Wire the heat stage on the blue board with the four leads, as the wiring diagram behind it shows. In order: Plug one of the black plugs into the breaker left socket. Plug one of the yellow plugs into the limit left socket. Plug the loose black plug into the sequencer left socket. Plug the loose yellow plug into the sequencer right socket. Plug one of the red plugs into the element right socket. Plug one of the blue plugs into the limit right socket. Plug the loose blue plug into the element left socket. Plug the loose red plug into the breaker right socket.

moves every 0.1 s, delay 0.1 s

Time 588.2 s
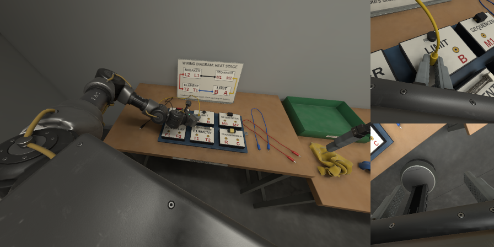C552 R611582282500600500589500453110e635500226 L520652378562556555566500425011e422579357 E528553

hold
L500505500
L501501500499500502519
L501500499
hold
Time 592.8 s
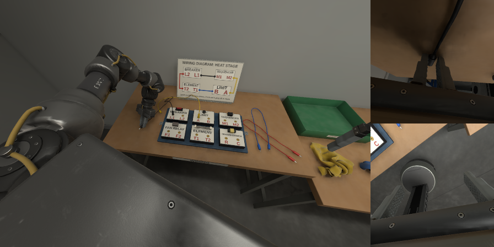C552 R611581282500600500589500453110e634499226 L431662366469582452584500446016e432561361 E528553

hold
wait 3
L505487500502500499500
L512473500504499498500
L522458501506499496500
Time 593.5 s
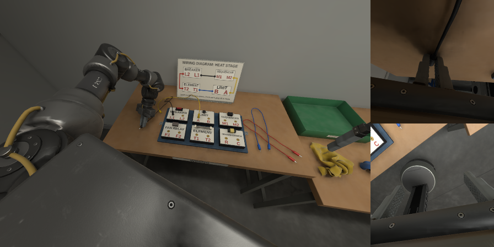C552 R611581282500600500589500453110e634499225 L432659366469583453584500446011e431560361 E528553

L528453500508499495500
L537453500510499493500
L544458501512498492500e487466494
L551465502513498491500e496473496
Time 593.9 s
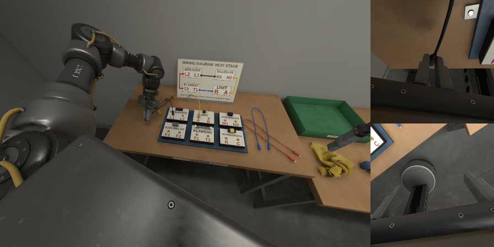C552 R611581282500600500589500453110e634499226 L444642366477590463585500447011e423546359 E528553

L555472502514498491500e501477497
L559479502516498490500
L561482502517498490500
L563486502517497489500
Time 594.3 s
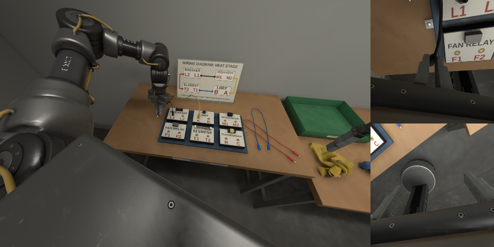C552 R611582282500600500589500453110e634500226 L462633367487597479586501449011e423537358 E528553

L564489503517498489500
L564493503517498490500
L564495503518498490500
L564497502518498490500e540498503
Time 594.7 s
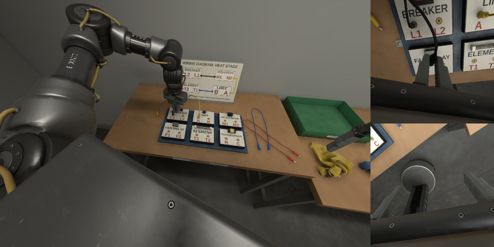C552 R611582282500600500589500453110e635500226 L490628369502600505588501452011e432535359 E528553

L563498502518498490500e545498501
L564498503518498490500
L564499503519498490500
L564500503519498490500
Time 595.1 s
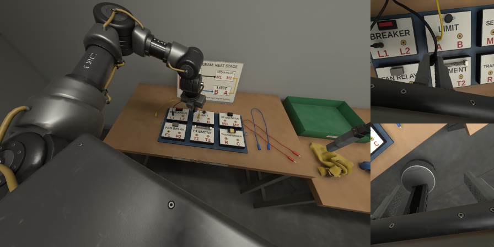C552 R611582282500600500589500453110e634500226 L515627370514595528589500455011e449534360 E528553

L563502502519498490500
L562504502520497491500
L561507503520497491500e565517481
L560512503521498491500e565522476
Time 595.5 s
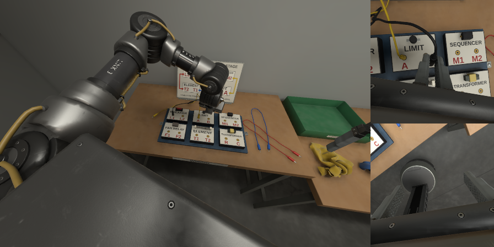C552 R611582282500600500589500453110e634500226 L539628371524582552591500458011e472539356 E528553

L555517503520498491500
L543525502518498492500
L528529502515498494500
L513529502510499496500
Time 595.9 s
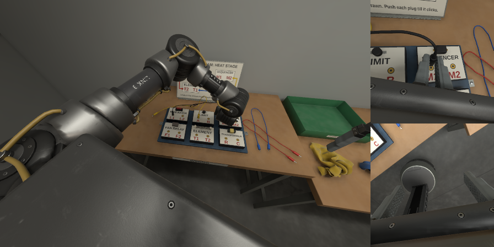C552 R611582282500600500589500453110e634499226 L559635371530564570592499461011e494549347 E528553

L504524502506500498500
L499514502
L498506501
hold
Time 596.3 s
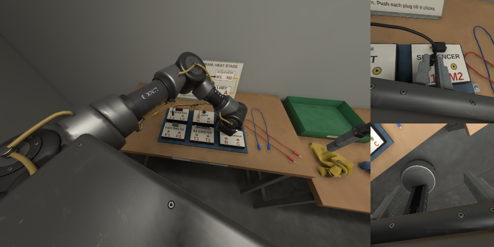C552 R611582282500600500589500453110e634499225 L561643372532558575592500461011e500559343 E528553

hold
hold
L498504500
L498507500
L498509500
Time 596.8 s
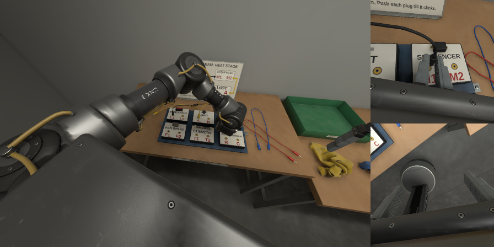C552 R611582282500600500589500453110e634499226 L561644372532558575592500461011e500559344 E528553

L499507500
L500507500
L500506500e498507500
L500505500e496509501
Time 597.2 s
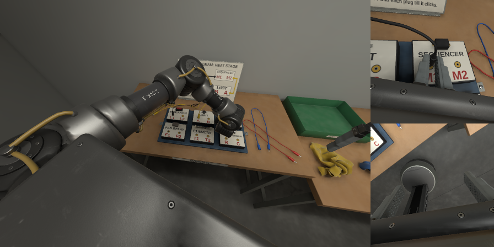C552 R611582282500600500589500453110e634499226 L561646372532558575592500461011e500562343 E528553

L499505500e494510502
L499505500500500500500
hold
L500503500
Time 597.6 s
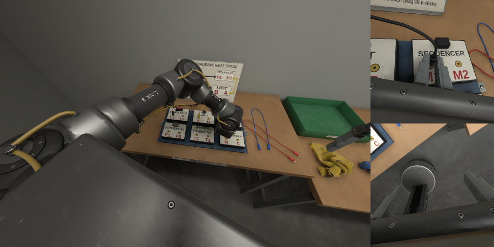C552 R611582282500600500589500453110e635500226 L561648372532557576592500461011e498565345 E528553

hold
hold
L500505500
L500508500
L499510500
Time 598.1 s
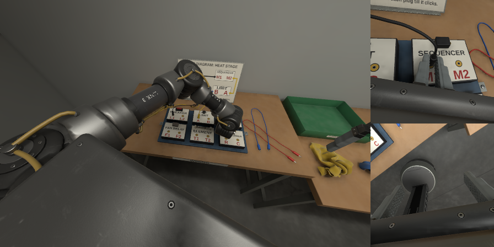C552 R611582282500600500589500453110e634500226 L561648372532557576592500461011e498565344 E528553

L499512500
L499515501
L499516501
L499515501
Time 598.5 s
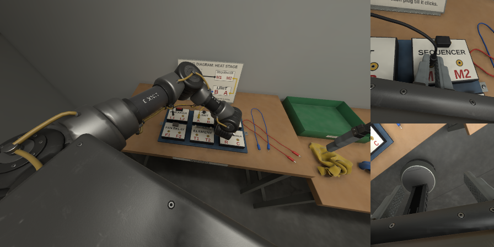C552 R611582282500600500589500453110e635500227 L561650373532555577592500461011e499567345 E528553

hold
hold
hold
L500507500
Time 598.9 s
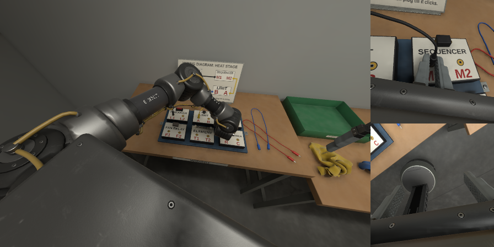C552 R611582282500600500589500453110e635500227 L561650373532555577592500461011e499567345 E528553

L501501499497500502519
L501500499
hold
hold
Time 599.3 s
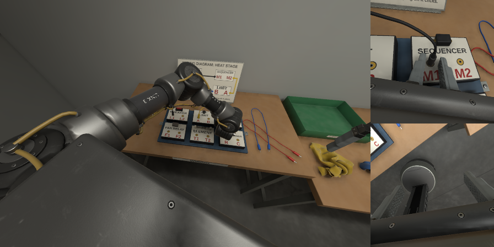C552 R611582282500600500589500453110e634500225 L561650371532557576592500461024e499567343 E528553

L498497497
L495490490
L492481483499500500500
L490465484498500500500e498478505
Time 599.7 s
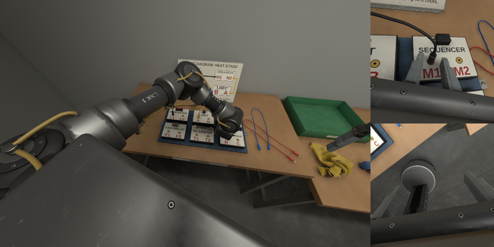C552 R611582282500600500589500453110e634500226 L560648369532558575592500461030e498566344 E528553

L489452491496500501500e499454504
L481447499491500504500e490433508
L471455503486500507500e472434514
L458474507479500510500
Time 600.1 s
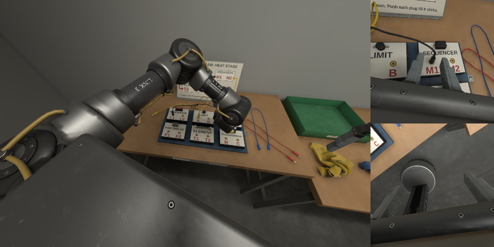C552 R611582282500600500589500453110e634500226 L554631366530564570592500461030e496551346 E528553

L451493508474500511500
L453499508475501511500
L463496505480501508500
L479494502488501505500
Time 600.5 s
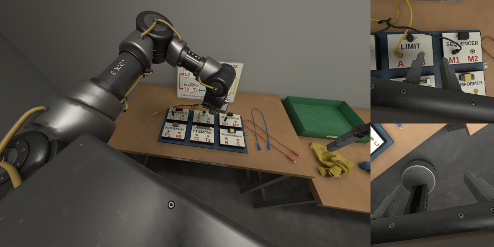C552 R611582282500600500589500453110e635500225 L537627368520586547592500460030e477538354 E528553

hold
hold
hold
hold
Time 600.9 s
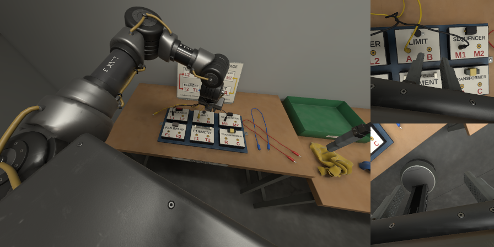C552 R611582282500600500589500453110e634500226 L534625369518590541591500460030e469536357 E528553

L499501500
B500500499
B500500492
B500500477
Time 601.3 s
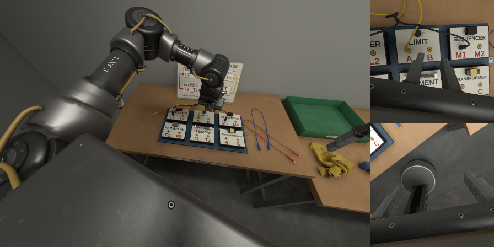C552 R611582282500600500589500453110e635500226 L534625369518590541592500460030e469536357 E528553

R501500499 B500500460
L503499499 B500500446
R502500497 L503499498 B500500437
B500500430
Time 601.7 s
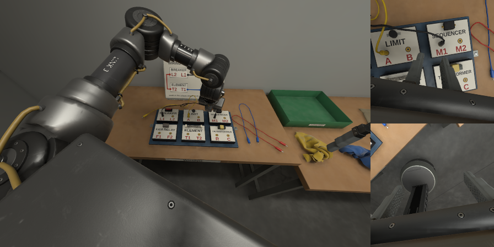C552 R611582282500600500589500453110e635499225 L534626369518590541592500460030e470536356 E528553

R500500498 B500500429
B500500432
L499500500 B500500438
B500500450
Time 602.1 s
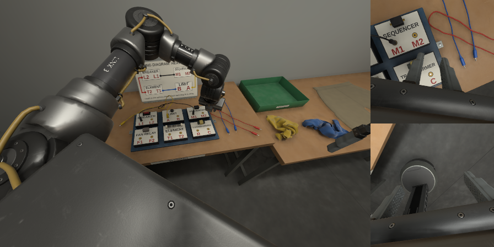C552 R611582282500600500589500453110e634500228 L534625369518590541592500460030e467536356 E528553

B500500464
R499500501 L498500501 B500500480
R498499502
R498499503 L497500502
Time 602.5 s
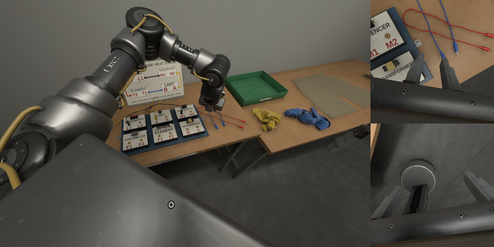C552 R611582282500600500589500453110e634500226 L534625369518590541592500460030e469536357 E528553

hold
L499500500
hold
hold
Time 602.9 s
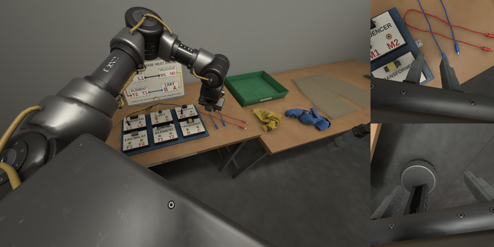C552 R611582282500600500589500453110e635499225 L534625369518590541592500460030e470536356 E528553

hold
hold
L485494500497500501500
L470489499494500502500
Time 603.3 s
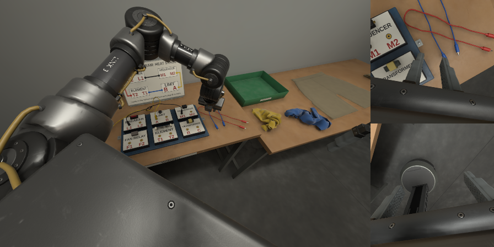C552 R611582282500600500589500453110e634499225 L533625369518590541592500460030e469536357 E528553

L453486499492500504500
L443488499490501505500
L437492500488501505500
L436495499487500505500e441493500
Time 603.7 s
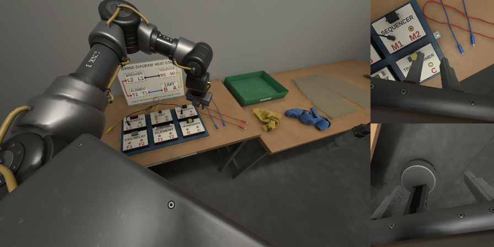C552 R611582282500600500589500453110e634500226 L515621369513594530591500459030e454533359 E528553

L436498499487500506500
L436499499488500506500
L436501498488500506500
L436502498488500506500e452498490
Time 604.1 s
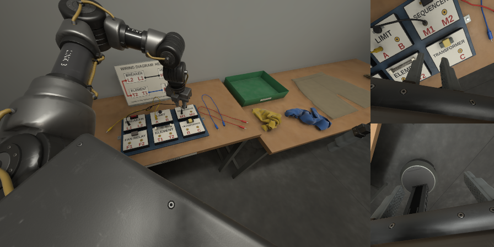C552 R611582282500600500589500453110e634499225 L490620368507599514591500459030e431531358 E528553

L435503499487501506500e456494487
L436503499488501506500e459496486
L436504499488500506500e462503487
L436504498488500506500
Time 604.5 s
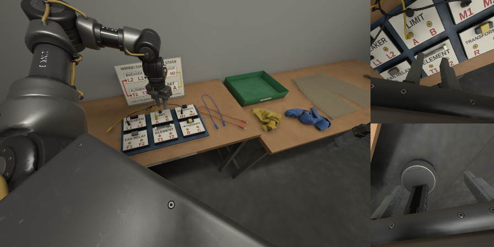C552 R611582282500600500589500453110e635499225 L469621368500600500591499458030e413530353 E528553

L436506499488500506500
L436508499488501506500
L437510499488501506500
L438512499488501506500e487502493
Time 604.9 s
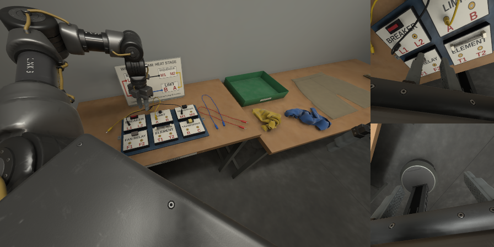C552 R611582282500600500589500453110e635500226 L441624367492598481591499458030e400534349 E528553

L438515499489500507500e493501496
L439516500489500507500e497504499
L439520499489500506500e499511502
L441524499489501506500
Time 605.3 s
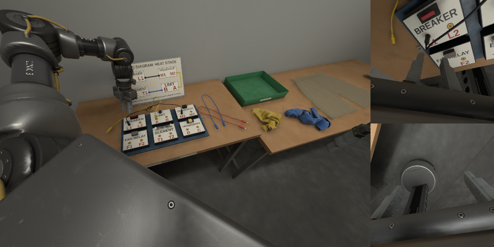C552 R611582282500600500589500453110e634500226 L416629366485593466591499458030e396536347 E528553

L444528499490501506500
L447532500491501505500
L454533500492501505500
L461533500494501504500
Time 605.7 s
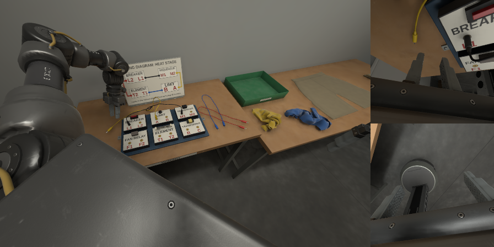C552 R611582282500600500589500453110e634500225 L395641366479586454590499457030e398543349 E528553

L470529500495501503500
L478524500497500502500
L489514501498500502500
L496505500
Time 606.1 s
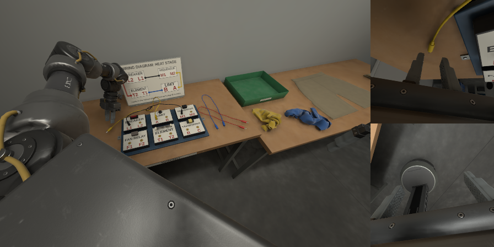C552 R611582282500600500589500453110e635500225 L384651366476582448590499457030e404555353 E528553

L500500500
hold
hold
L498505496500500500496
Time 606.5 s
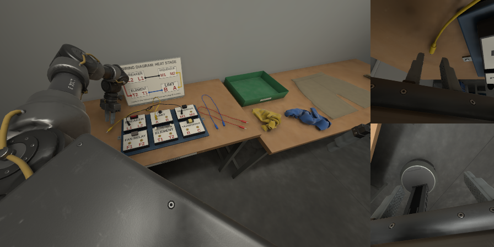C552 R611582282500600500589500453110e634500226 L383652366475582448590500457030e405557353 E528553

L496510492500499500492
L494515489
L494517488
L495517489
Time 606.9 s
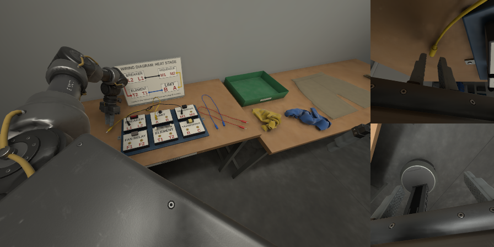C552 R611582282500600500589500453110e634500226 L382656363475582448591500457022e403559352 E528553

L496515492
L498513495500499500500
L499510498
L500506499
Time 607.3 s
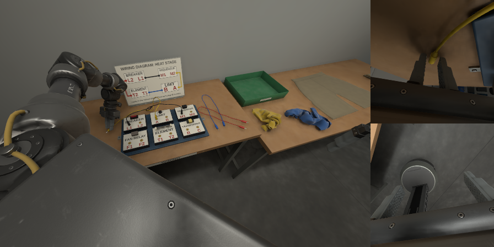C552 R611582282500600500589500453110e634500226 L381661360476582448591500458022e401562351 E528553

hold
hold
L500501500500500499478
hold
hold
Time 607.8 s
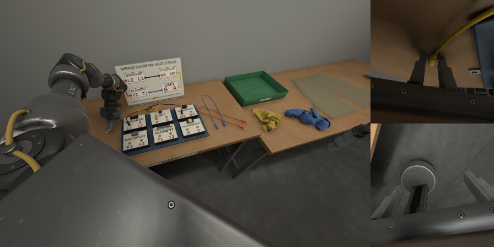C552 R611582282500600500589500453110e634500226 L381662360476582447591500458022e402563352 E528553

L501501499500500500500
hold
hold
hold
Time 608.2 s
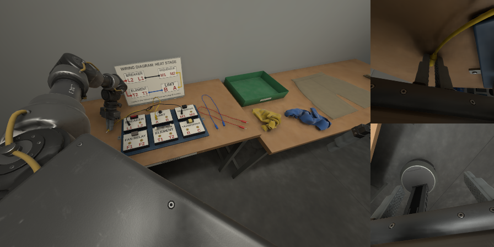C552 R611582282500600500589500453110e634500226 L381662360476582448591500458011e402563351 E528553

L505488499502499499500
L512473499504498498500
L519456500506497497500
L525449498507496497500
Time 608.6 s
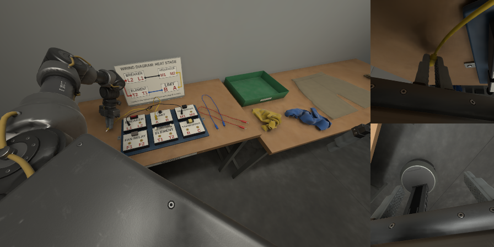C552 R611582282500600500589500453110e634500225 L384656360478584450592500460011e397558349 E528553

L532449499509494496500
L539452499510493496500
L546459500512492495500
L552464500514491495500e485475483
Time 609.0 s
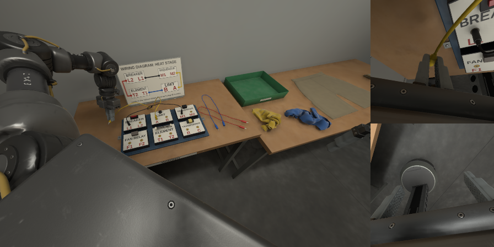C552 R611582282500600500589500453110e635500226 L396637360486591461594500467011e386545341 E528553

L556471501516490495500
L559475503517490495500
L561481504518489495500
L562485507518489496500
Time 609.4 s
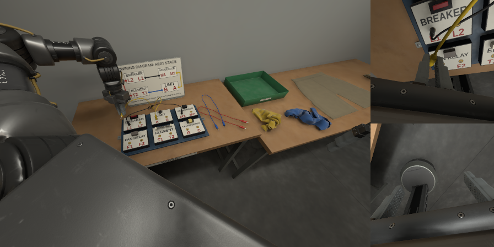C552 R611582282500600500589500453110e634500226 L418626361495598481598501479011e381538336 E528553

L563490509519489497500
L564492511519489497500e531482520
L563494512520489498500e541478524
L562496514520489499500
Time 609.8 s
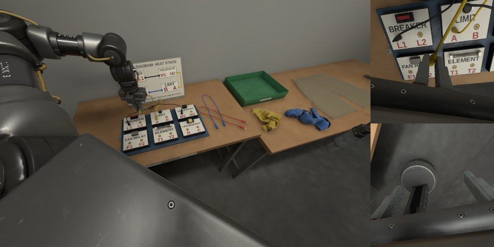C552 R611582282500600500589500453110e635499226 L439622364499600503600501492011e387533340 E528553

L562498517520489500500
L561499519520489500500
L560500521520489501500
L559501522520489501500
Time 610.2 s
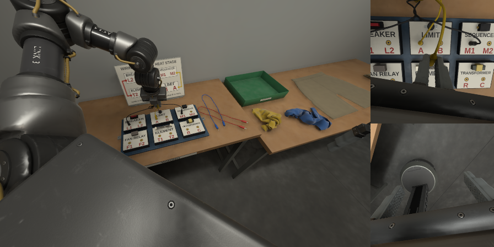C552 R611582282500600500589500453110e634499226 L462621370497596529600501507011e412525351 E528553

L558503523520489502500e602497511
L556505524520489504500e605503502
L554509525521489505500e610507491
L553513525521488505500e606519483
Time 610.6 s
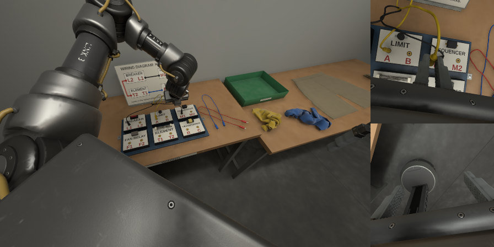C552 R611582282500600500589500453110e634499226 L488622380486583554597501524011e450524357 E528553

L548521523520489506500e600530475
L541528521518489506500e590543470
L528534515515492506500
L516536509511494504500
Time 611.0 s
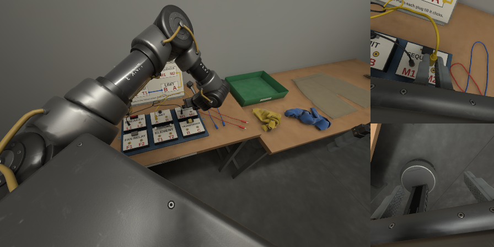C552 R611582282500600500589500453110e634499226 L505631389471566570592500538011e488534349 E528553

L504532505507496503500
L499525503504498502500
L497514501502499501500
L498505500
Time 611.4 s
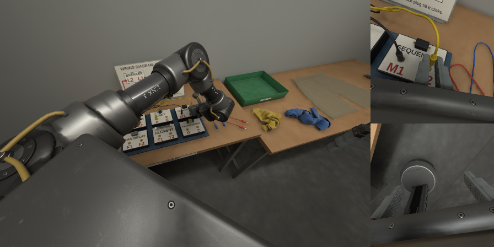C552 R611582282500600500589500453110e634499225 L508643391465558574591500542011e501551343 E528553

L499500500
hold
hold
hold
